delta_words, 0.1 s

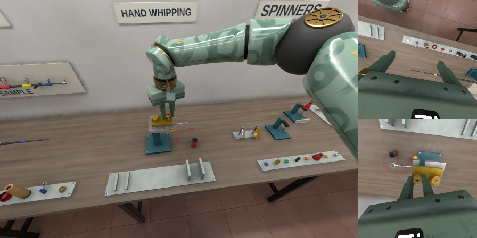R -41 342 366, 0 100 0, -90 -1 -44, 22. L -465 241 134, 0 100 0, -99 0 -14, 110. Base. Head -8 45. Camera 524, 0 71 71, 100 0 0

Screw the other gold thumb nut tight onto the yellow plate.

R left 1 up 4 away 1 close 22 L right 0 B500500500
